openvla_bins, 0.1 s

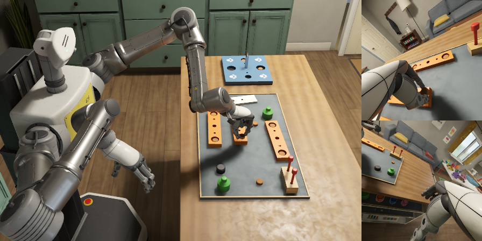R -144 173 1145, 2 77 64, 91 25 -33, 104, tips 9 -10 133, 25 112 135, 7 113 135, -11 113 131. L 242 53 1484, 6 76 64, -88 34 -33, 9, tips 15 -31 134, 17 -66 135, 7 -47 71, -11 -44 63. Base. Camera 1052, -2 -77 -63

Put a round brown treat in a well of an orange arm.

128 128 128 128 128 128 255 128 128 128 128 128 128 128 128 128 128 128 128 128 128 135 128 128 128 0 127 128 128 128 128 128 128 128 127 128 128 128 128 128 128
